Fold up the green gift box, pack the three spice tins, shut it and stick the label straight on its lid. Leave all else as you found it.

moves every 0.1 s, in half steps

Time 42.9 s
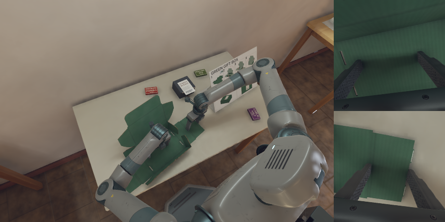C559 R551786397496600497576506565079e626679419 L497787354497600503579500561122e449728284

R506512504
R496512494
R485506487
R483502485
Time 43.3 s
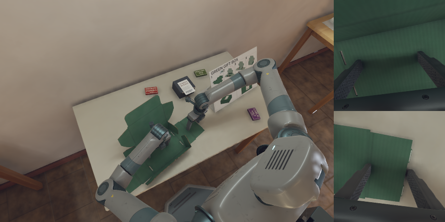C559 R552787397496600497576505565080e627679419 L497787354497600503579500561122e449728284

R483500485
R489496489
R491490491
R491482491
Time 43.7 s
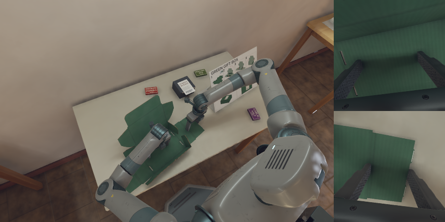C559 R551787397497600497576504565080e625680419 L497787354497600503579500561122e449728284

R491472491
R487458489
R485446485
R481440483e494468504
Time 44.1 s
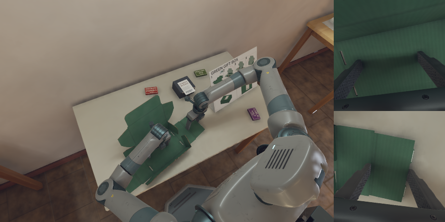C559 R551783396496600497576505565080e626677419 L497787354497600503579500561122e449728284

R478438480
R472428474496500504500
R465418469494500506500
R463422467
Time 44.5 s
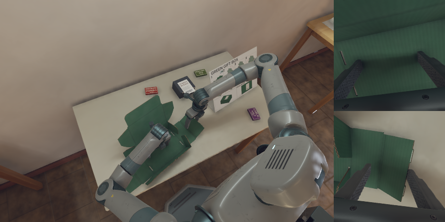C559 R548773394496600496576506565079e625672420 L497787354497600503579500561122e449728284

R463430467494498506500
R455432459
R444428450496498506500e454464506
R435430443496500504500
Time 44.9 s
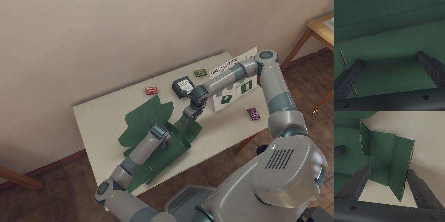C559 R541760388493600494575510565079e621667420 L497787354497600503579500561122e449728284

R435442443
R450468456
R468492470500500500471
R485510485
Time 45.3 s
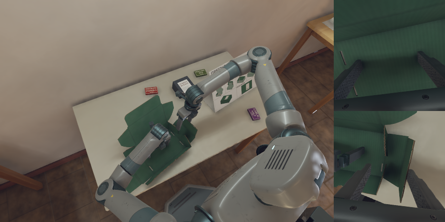C559 R533753381492599493575511565079e611664421 L497787354497600503579500561122e450728284

R493520492498500502460
R493520492496500504468
R487514487494500506466
R474502478494500506500
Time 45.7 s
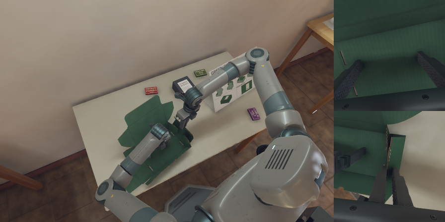C559 R532756379491599492575512565011e611665421 L497787354497600503579500561122e449728284

R463498469
R466500471494500506500
hold
hold
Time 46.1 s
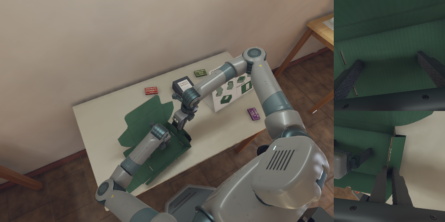C559 R528753376491599492575512565011e606665421 L497787354497600504579500561122e450728284

hold
R494516494
hold
hold
R494510494
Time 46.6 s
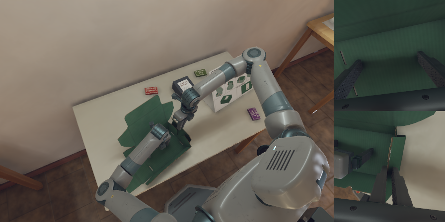C559 R527753376490599492575513565011e606665420 L497787354497600504579500561122e449728284

R494504494
R494498494
R496494494
R496498496
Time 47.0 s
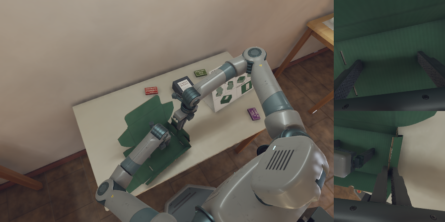C559 R527752376490599491575514565009e606664421 L497787354497600503579500561122e449728284

R498506498
R509510507498500502500
R521518518500500500525e528504502
R543524537504500498500e542502501
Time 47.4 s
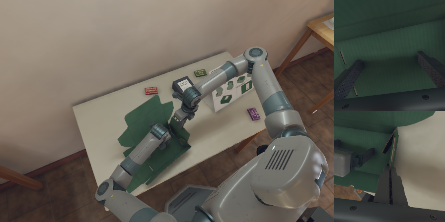C559 R528752376489599490575515565007e608664421 L497787354497600503579500561122e450728284

R562526553506500494540 L502516496
R575508564507500491522 L502500494500500500500
R575492564507500491508 L499478492500498500493
R560474549507500491500 L497446488500494500500e481476508
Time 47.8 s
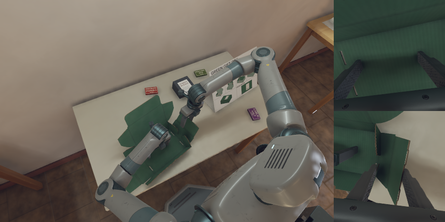C559 R538755386493600494575510565055e619664421 L497787354498600503579500561122e449728284

R543458531506500494507 L495416488502492502483e465448519
R523444512 L493412487502492502500e456428526
R506442502504500498508 L493426487502496500495e456424524
R481464483504500498500 L492444479502514498500e456436503
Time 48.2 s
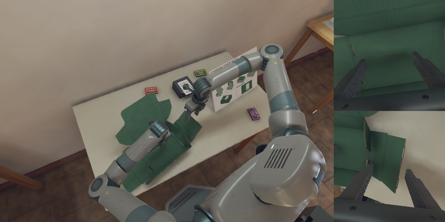C559 R544747390495600496575507565070e624659420 L496774353497600504577500564100e443719286

R455492465506500498511 L489456467502536496496
R423520442510500497500e372504502 L484458451506558494500
R400538422512500497517e339518496 L481456441507574491494
R385546409e318528484 L479454435509580491500
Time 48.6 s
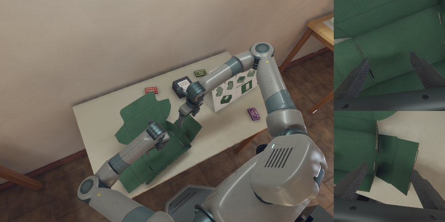C559 R534748383496600500575503566098e609658421 L494767347501600507590497543090e435711281

R382550401508500499512 L481456433509584491494
R386554403504500500500 L482462429510584493500
R397560408502500502507 L484470425512584495495
R416576422e382566457 L486482417516584497500
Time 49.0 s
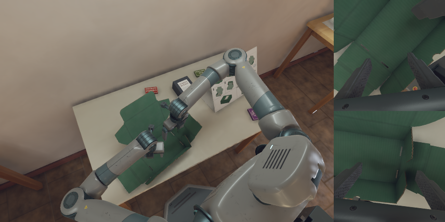C559 R516757368498600503576499565117e582665416 L491761336509599510600492498079e427705269

R437594441500500502500e413574461 L487494413518584499497
R461618463e441582466 L489504407520582498500
R480630479 L491510404522582500497
R491620491 L493512406522578500500
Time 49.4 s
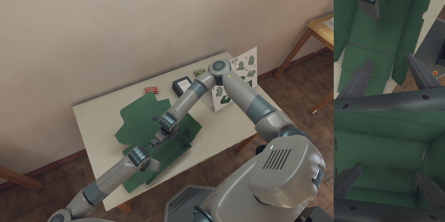C559 R507774360498600504576499565117e569677410 L488761322515598516588493454073e421700250

R500596496500500502503 L493512412522574500497
R502572500 L493520430516556499500
R504556502 L492526452510536499500
R502536500 L494522474
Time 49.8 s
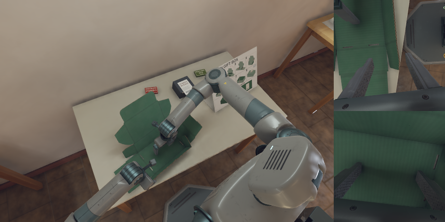C559 R507786360498600503576499565120e569687408 L487763311521596519569499428070e419697231

R504524502
hold
hold
hold
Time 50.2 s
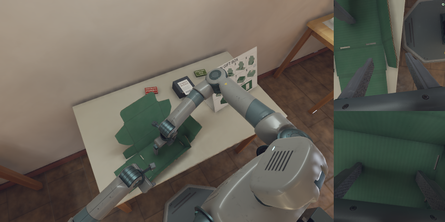C559 R506787360497600503576500565119e569687408 L487766308522596519566500424070e420697229

hold
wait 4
L502498504
hold
hold
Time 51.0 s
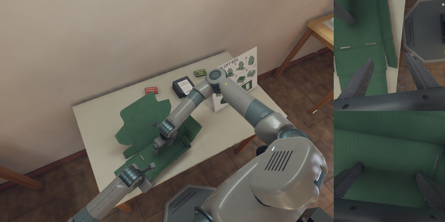C559 R506787360497600503576500565119e569687408 L487766309522596519566500425070e420697229

hold
hold
L500528502
L500556502500502500500
L496582504
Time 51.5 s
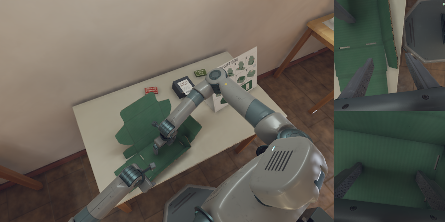C559 R506787360497600503576500565119e569687408 L486769309522596519566500425070e420699229

L487586511500502500497
L466570525
L447550540500500502489e499502512
L438520559
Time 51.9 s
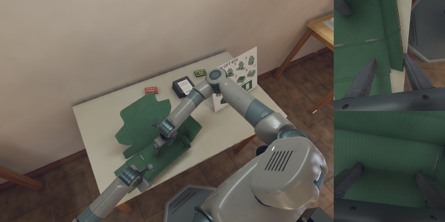C559 R506787360497600503576500565119e569687408 L484780311523596519565500424058e422703229

L442496575
L461484589
L483476592500500500497
L506478582
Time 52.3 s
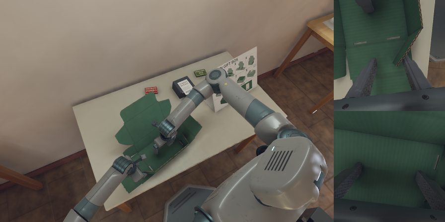C559 R506787360498600503576500565119e569687408 L475780324522596519565500424055e421702238

L523484564502500500493
L537492543
L550498526502500500483
L577506508
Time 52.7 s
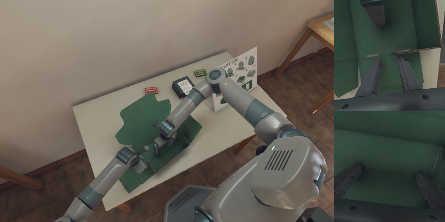C559 R506787360498600503576500565119e569687408 L478778332522596519565500424034e422704247

L598512496500500500475
L606518492
L592520493500498500495
L564518493
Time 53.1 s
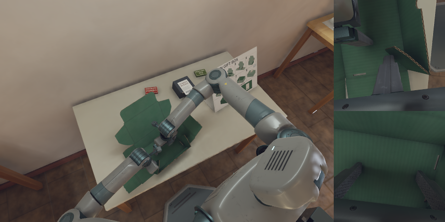C559 R506787360497600503576500565119e569687408 L494781332522596519565500424000e426711254

L530508498
L482500497500498498500
L440492497502494496500
L393490494506476494500
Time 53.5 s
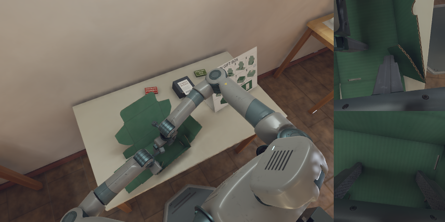C559 R506787360497600503576500565119e569687408 L495781332522595520566500425000e426711253

L363492493509456491500e469454388
L353496489509434491500
L357500491509420491500
L365504494509412491500
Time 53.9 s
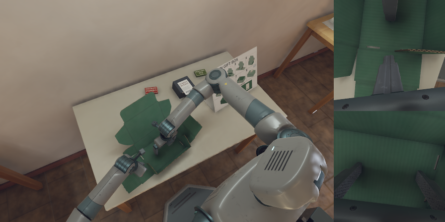C559 R506787360497600503576500565119e569687408 L476780330521594528582499442000e422705235

L370506500510410493500
L371508520508420493500
L375508544506436496500
L387508575504458498500
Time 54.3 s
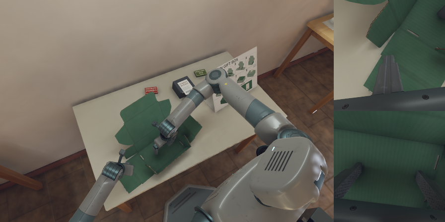C559 R506787360497600503576500565119e569687408 L453782332507591540599497489000e423705226

L409508595
L444506605
L482506600
L515504569e507516570
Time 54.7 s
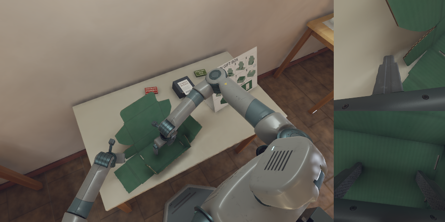C559 R506787360498600503576500565119e569687408 L441783347504591541600496499000e423708237

L541502531
L563500481
L576498448
L577494436
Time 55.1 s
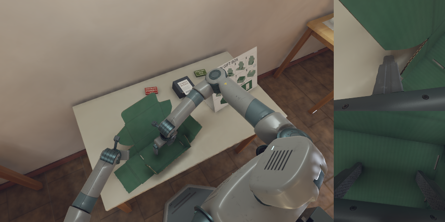C559 R506787360498600503576500565119e569687408 L448783348504591542600496499000e424709239

L564488443502504500500
L553482456504516504500
L551480464506530506500
L560480475509548511500
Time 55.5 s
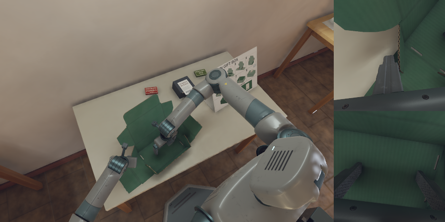C559 R506787360497600503576500565119e569687408 L457782341504590543600498495000e424709233

L571480484513564515500
L578484502516578519500
L582490518518582521500e492486529
L579500542518578519500
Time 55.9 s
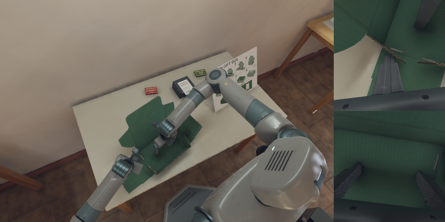C559 R506787360497600503576500565119e569687408 L467779339512588546592507462000e424707232

L575508560515566515500
L556516576509544509500
L538520577504524506500
L523516558
